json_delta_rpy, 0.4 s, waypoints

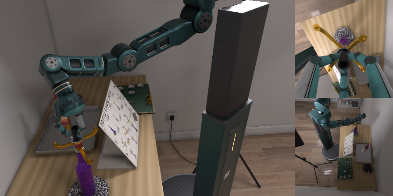R 165 565 349, 0 -1 -100, 100 6 0, 27, tips 0 -22 152, 19 11 152, -18 11 153. Base. Camera -511 856 901, 61 -59 -52, -70 -71 -2

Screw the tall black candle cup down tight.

{"arm": {"position": {"x": -0.6, "y": -0.5, "z": 0.6}, "rotation": {"roll": 0.1, "pitch": 0.5, "yaw": 2.8}, "grip": 0.14, "thumb": {"thumb_x": 0.0, "thumb_y": 3.8, "thumb_z": -0.1}, "index": {"index_x": -1.6, "index_y": -0.7, "index_z": -1.0}, "middle": {"middle_x": 4.7, "middle_y": -3.0, "middle_z": -1.1}}}
